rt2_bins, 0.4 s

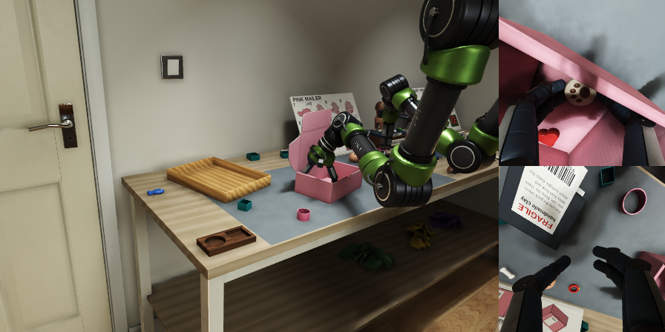R 545 -295 929, -1 0 -100, -52 85 0, 33, tips 0 -25 146, 12 24 146, -12 24 147. L 534 70 821, 0 0 -100, 79 62 0, 45, tips 0 30 145, 12 -32 147, -12 -31 147. Base. Camera -257 910 1277, 78 -54 -32, -56 -83 3

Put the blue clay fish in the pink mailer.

0 128 128 128 128 128 128 189 128 128 128 128 128 128 128 128 128 128 128 135 128 128 128 152 128 129 128 128 128 127 128 128 128 128 128 128
